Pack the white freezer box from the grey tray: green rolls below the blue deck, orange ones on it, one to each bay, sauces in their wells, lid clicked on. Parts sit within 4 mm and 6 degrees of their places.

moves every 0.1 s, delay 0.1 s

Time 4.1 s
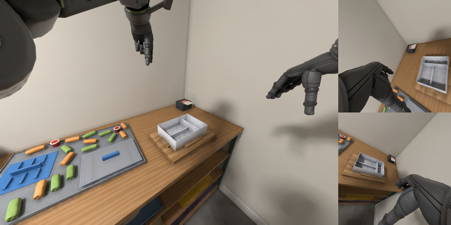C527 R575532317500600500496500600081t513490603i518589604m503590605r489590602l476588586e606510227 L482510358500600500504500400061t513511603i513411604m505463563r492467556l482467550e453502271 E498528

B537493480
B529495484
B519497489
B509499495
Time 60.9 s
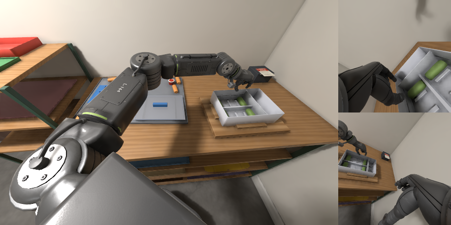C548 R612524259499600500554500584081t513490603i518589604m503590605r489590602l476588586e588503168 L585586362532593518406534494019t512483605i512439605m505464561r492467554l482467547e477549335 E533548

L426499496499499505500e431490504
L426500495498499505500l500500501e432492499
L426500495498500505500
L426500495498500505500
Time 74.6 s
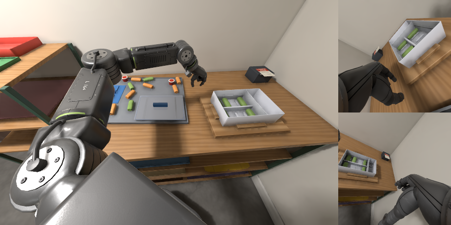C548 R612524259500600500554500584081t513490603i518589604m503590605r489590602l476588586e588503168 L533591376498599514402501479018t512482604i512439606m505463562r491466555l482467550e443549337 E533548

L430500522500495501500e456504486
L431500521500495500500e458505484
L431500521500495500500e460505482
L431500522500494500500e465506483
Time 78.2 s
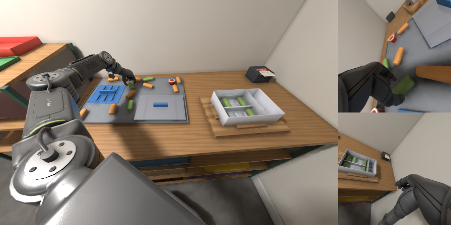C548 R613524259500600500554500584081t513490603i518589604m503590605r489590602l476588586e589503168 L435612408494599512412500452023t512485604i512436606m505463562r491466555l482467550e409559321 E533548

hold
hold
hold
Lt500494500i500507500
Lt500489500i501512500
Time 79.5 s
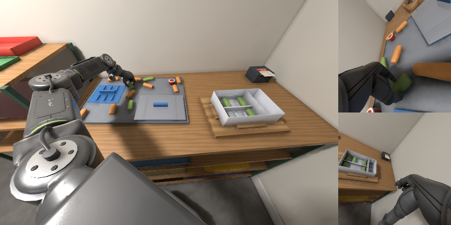C548 R613524259500600500554500584081t513490603i518589604m503590605r489590602l476588586e589503168 L435614408494599512412500452014t513480604i513444605m505463559r492466553l483467548e409559321 E533548

L508464494500502500500m500500497r500500498l500500498
L520454489500503500500
L535452482500504500500m500500497r500500498l500500498
L546455477500504500500
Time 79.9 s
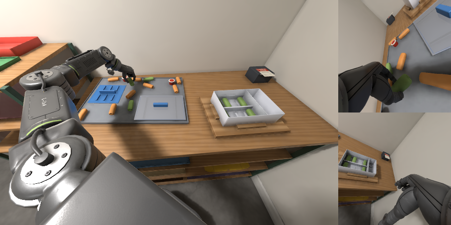C548 R613524259500600500554500584081t513490603i518589604m503590605r489590602l476588586e589503168 L439603406494599512411500454013t513480604i513444605m505463556r492466551l482467546e408556320 E533548

L553461473500505500500m500500498r500499498l500499498
L557467471500505500500
L559472470500505500500
L561478469500505500500m500499499r500499499l500499499
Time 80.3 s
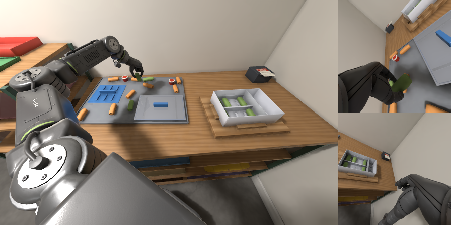C548 R613524259500600500554500584081t513490603i518589604m503590605r489590602l476588586e589503168 L456590398494599513409500459013t513480604i513444605m506463554r492466549l482466543e405554318 E533548

L563484468499505500500e510493507
L564490468499505499500
L565494468499505499500
L564497467500505499500r500499499
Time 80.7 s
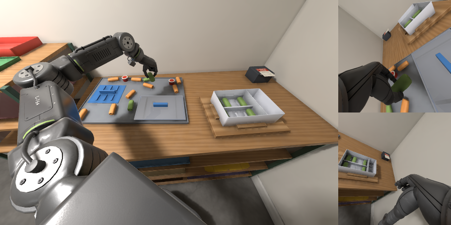C548 R613524259500600500554500584081t513490603i518589604m503590605r489590602l476588586e589503168 L477585388494599513407500464014t513480604i513444605m505462553r492465548l482465543e408552320 E533548

L564498467500505499500
L564499467500505499500
L564499467500505499500e531493519
L564499467500505500500e535489519
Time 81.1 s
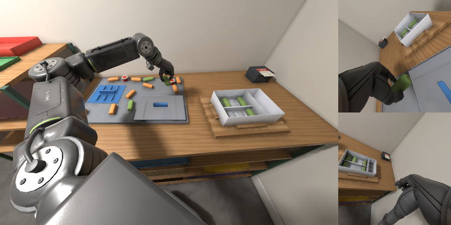C548 R613524259500600500554500584081t513490603i518589604m503590605r489590602l476588586e589503168 L499585377496599513405500469014t513480604i513444605m505462553r492464547l482465543e415551325 E533548

L564499467500505500500
L564499468500505500500
L564499468500505499500
L564499468500505499500
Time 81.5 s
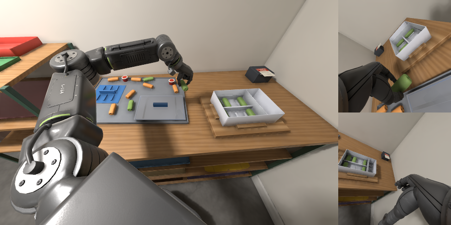C548 R613524259500600500554500584081t513490603i518589604m503590605r489590602l476588586e588503168 L520585367496599513403499474014t513480604i513444605m505462553r492464547l482465543e427547332 E533548

L563499467500505499500e551493513
L563499467500505499500e553491510
L563499467500505499500
L563499468500505499500
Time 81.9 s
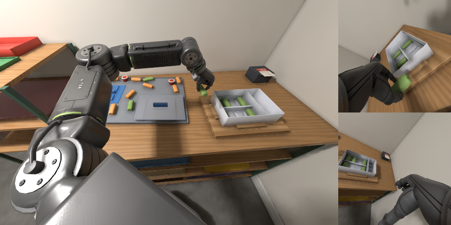C548 R612524259500600500554500584081t513490603i518589604m503590605r489590602l476588586e588503168 L541585356497599513402500480014t513480604i513444605m505462553r492464547l482465543e444545336 E533548

L564499468500505499500
L564499468500505499500
L562500468500505499500e562496492
L560502469501505499500
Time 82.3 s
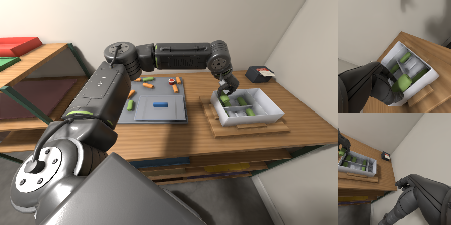C548 R612524259500600500554500584081t513490603i518589604m503590605r489590602l476588586e588503168 L563585346498599513401500486014t513480604i513444605m505462553r492464547l482465543e463544337 E533548

L550507474501505499500
L533515483501505499500
L517516491
L505512497500502499500
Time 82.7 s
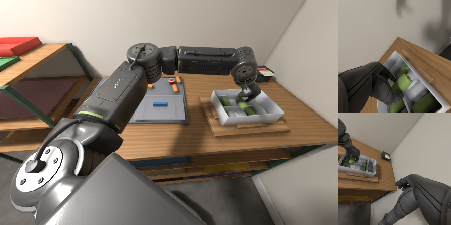C548 R612524259500600500554500584081t513490603i518589604m503590605r489590602l476588586e588503168 L578588338498599514400500491014t513480604i513444605m506462553r492464547l482465543e480544334 E533548

L500505499
hold
L499499500
hold
L499500500
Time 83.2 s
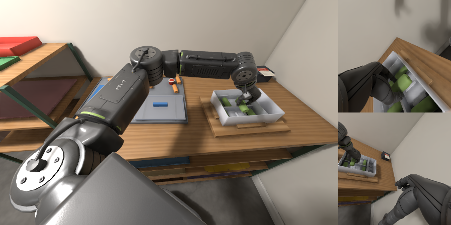C548 R612524259500600500554500584081t513490603i518589604m503590605r489590602l476588586e588503168 L580590338499599514400500493014t513480604i513444605m506462553r492464547l482465543e482545334 E533548

L499508501
L499517501
L499527501
L499533500
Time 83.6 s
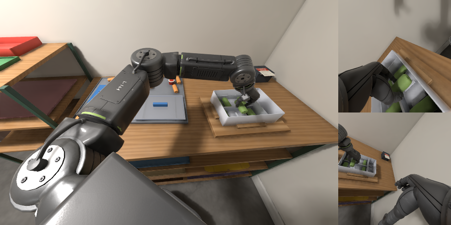C548 R612524259500600500554500584081t513490603i518589604m503590605r489590602l476588586e588503168 L580593338499599514400500493014t513480604i513444605m505462553r492464547l482465543e482547334 E533548

L499536500e504516500
Re501498501 L499535500
L499527500
L499518499
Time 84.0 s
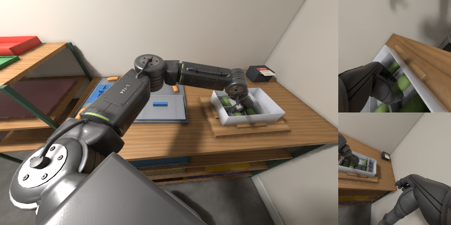C548 R612524259500600500554500584081t513490603i518589604m503590605r489590602l476588586e588503168 L580605338499599514400500492014t513480604i513444605m506462553r492464547l482465543e483552334 E533548

L498510499
hold
hold
hold
